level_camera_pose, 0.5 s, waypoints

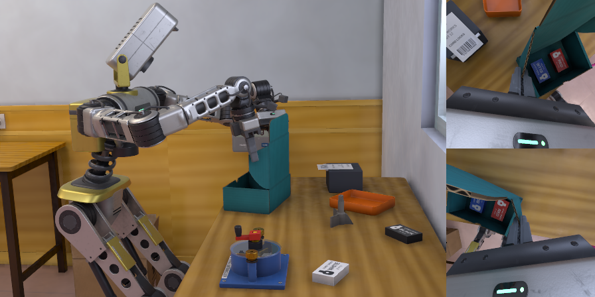R 76 367 1701, 19 98 5, 24 0 -97, 2. L 169 385 1941, 24 86 -45, -88 -1 -48, 2. Base. Camera 543, -1 20 98, 100 4 0
R519592675519598505524500403002 L542596735524586455412499452002 B500500500

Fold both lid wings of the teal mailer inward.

R519592682519598494471500404000 L537597730544586474449499414000
